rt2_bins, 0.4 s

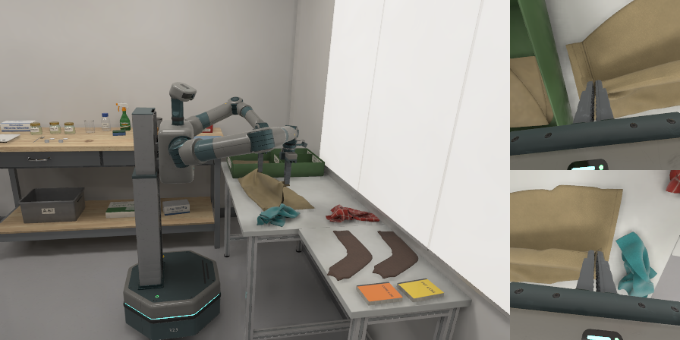R 601 -234 920, 0 0 -100, 0 -100 0, 5. L 543 131 865, 0 -1 -100, 0 -100 1, 5. Base. Camera 65 -1869 1536, 21 93 -31, 98 -20 4

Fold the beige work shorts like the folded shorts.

0 133 128 123 128 128 128 255 131 128 125 128 128 128 255 128 128 128
